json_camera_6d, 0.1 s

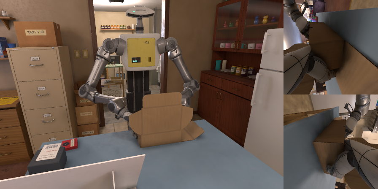R -18 234 924, 18 84 -50, 98 -10 18, 10, tips 17 41 132, 24 67 134, 6 67 134, -12 65 131. L 207 232 957, 20 82 -53, 98 -11 19, 0, tips 17 -38 134, 24 -51 135, 5 -52 134, -11 -52 131. Base. Camera 542, -2 -95 -31
{"right": {"position": [-0.018, 0.234, 0.924], "rotation": [-0.102, 0.525, 0.845, 0.978, -0.103, 0.182], "gripper": 0.010, "thumb": [0.017, 0.041, 0.132], "index": [0.024, 0.067, 0.134], "middle": [0.006, 0.067, 0.134], "ring": [-0.012, 0.065, 0.131]}, "left": {"position": [0.207, 0.232, 0.957], "rotation": [-0.104, 0.556, 0.825, 0.975, -0.107, 0.195], "gripper": 0.000, "thumb": [0.017, -0.038, 0.134], "index": [0.024, -0.051, 0.135], "middle": [0.005, -0.052, 0.134], "ring": [-0.011, -0.052, 0.131]}, "base": [0.000, 0.000, 0.000]}

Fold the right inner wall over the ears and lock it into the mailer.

{"right": {"position": [-0.019, 0.250, 0.923], "rotation": [-0.108, 0.538, 0.836, 0.980, -0.084, 0.181], "gripper": 0.000, "thumb": [0.017, 0.052, 0.128], "index": [0.023, 0.058, 0.132], "middle": [0.006, 0.064, 0.133], "ring": [-0.011, 0.064, 0.130]}, "left": {"position": [0.208, 0.240, 0.962], "rotation": [-0.100, 0.570, 0.815, 0.978, -0.097, 0.187], "gripper": 0.000, "thumb": [0.021, -0.074, 0.118], "index": [0.020, -0.034, 0.126], "middle": [0.006, -0.045, 0.130], "ring": [-0.011, -0.050, 0.129]}, "base": [0.000, 0.000, 0.000]}
